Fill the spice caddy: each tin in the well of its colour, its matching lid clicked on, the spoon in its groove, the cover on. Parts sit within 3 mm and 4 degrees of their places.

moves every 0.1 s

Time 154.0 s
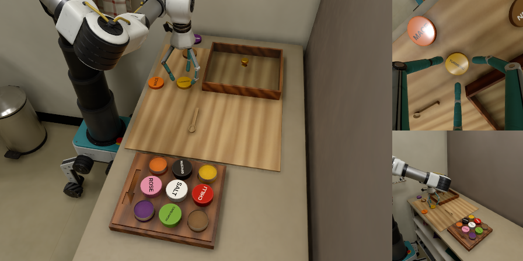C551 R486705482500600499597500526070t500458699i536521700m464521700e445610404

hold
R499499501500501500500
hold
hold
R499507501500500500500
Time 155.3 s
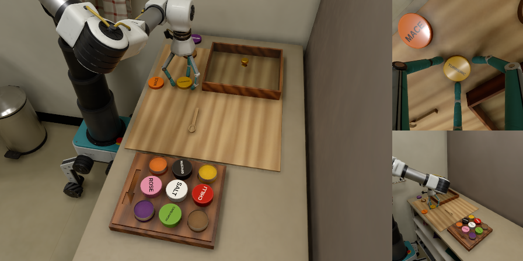C551 R486712482500600500597500525068t500460699i535521699m465520700e444614406

Rt500501500i498499500m502499500
Rt500513497i483490496m517490496
Rt500531491i462478486m538478486
Rt500547483i445468472m555468472
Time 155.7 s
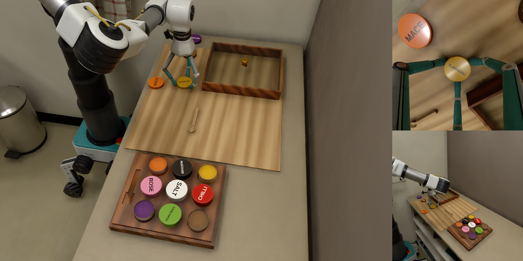C551 R486712482500600500597500525054t500466698i529517698m471516699e444614406

R499499501t500549481i441465468m558466468
Rt500547482m558466468
Ri442463468
hold
R499497501
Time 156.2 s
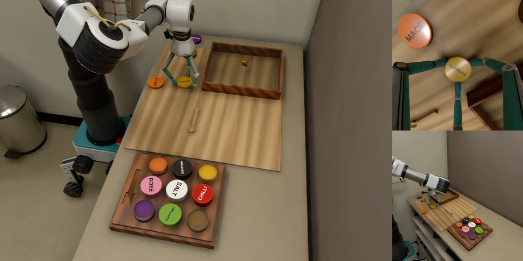C551 R486712482500600500597500525052t500468697i528518698m472517698e444614406

R499489501
R500478499
R501466492500498500500
R503458482500497500500e496474479
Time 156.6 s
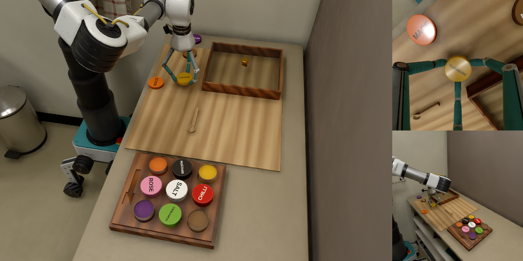C551 R486705481500600500597500526052t500468697i528518698m472517698e444611404

R506459467500496500500i443462467m559467468e489468470
R508464453500496500500e482468466
R509475443500495500500e475472464
R510483438500494500500e471476466
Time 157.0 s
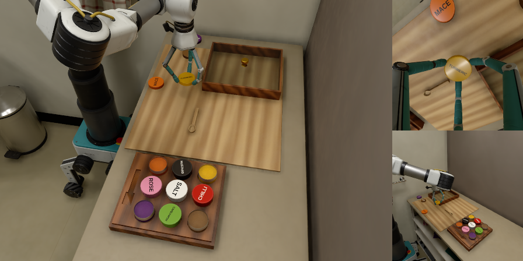C551 R489694464501600500595499531052t500468697i529517698m474518698e439601393

R511490436500494500500e470479469
R511494435500494500500t500546483m556466468
R511497435499494499500
R511498435499493499500
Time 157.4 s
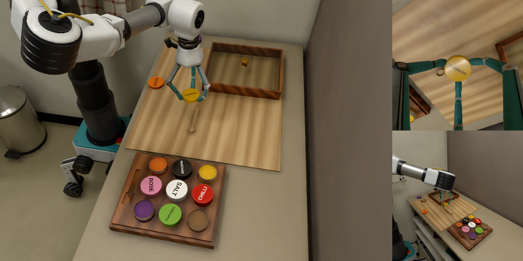C551 R494692442501600500592499538052t500468697i529517698m473517698e429594383

R511498435499493499500
R511498435500493499500
R511499435500493499500i441464467e480488487
R511498435500493499500e483488489
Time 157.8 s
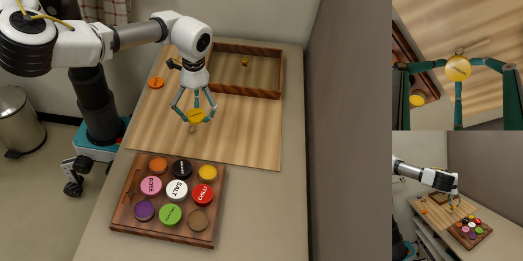C551 R497692422502600501589498545052t500468697i529517698m473517698e421590377

R512498435499494499500e487490492
R511499436499494500500e489493494
R511499436499494500500e492495496
R511500438500495500500e496496498
